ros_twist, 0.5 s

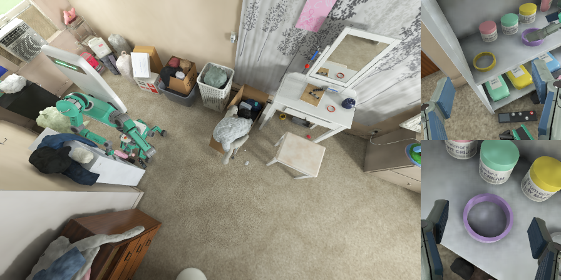R 422 -47 54, 74 27 -61, 34 -94 0, 90. L 261 167 178, 85 -31 -44, -34 -94 0, 88. Base. Camera 247 1314 1771, -29 -19 -94, -40 91 -6

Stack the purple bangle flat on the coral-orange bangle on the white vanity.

right_twist: {linear: {x: 0.025, y: 0.007, z: -0.030}, angular: {x: 0.00, y: 0.00, z: 0.00}}
right_gripper: {position: 0.090}
left_twist: {linear: {x: 0.000, y: 0.000, z: 0.000}, angular: {x: 0.00, y: 0.00, z: 0.00}}
left_gripper: {position: 0.088}
cmd_vel: {linear: {x: 0.000, y: 0.000}, angular: {z: 0.000}}
